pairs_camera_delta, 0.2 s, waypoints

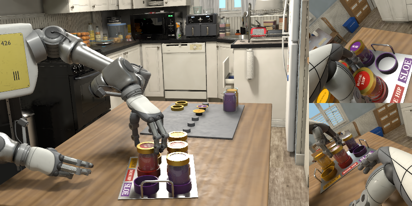R -224 181 1099, 69 27 67, 65 15 -74, 75, tips 11 5 134, 26 97 136, 7 97 136, -11 44 71. L -22 124 1073, 5 97 23, -76 -11 64, 70, tips 12 -8 134, 26 -94 135, 7 -94 136, -11 -43 71. Base. Camera 484, -6 -97 -25

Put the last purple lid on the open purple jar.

R: position x=+0 y=+0 z=+0 thumb thumb_x=+0 thumb_y=+0 thumb_z=+0 index index_x=+0 index_y=+0 index_z=+0 middle middle_x=+0 middle_y=+0 middle_z=+0 ring ring_x=+0 ring_y=+0 ring_z=+0 | L: position x=-1 y=-6 z=-2 grip=-1 thumb thumb_x=-1 thumb_y=+1 thumb_z=+0 index index_x=+0 index_y=+0 index_z=+0 middle middle_x=+0 middle_y=-1 middle_z=+0 ring ring_x=+0 ring_y=+0 ring_z=+0 | base forward=+0 left=+0 turn_left=+0.0
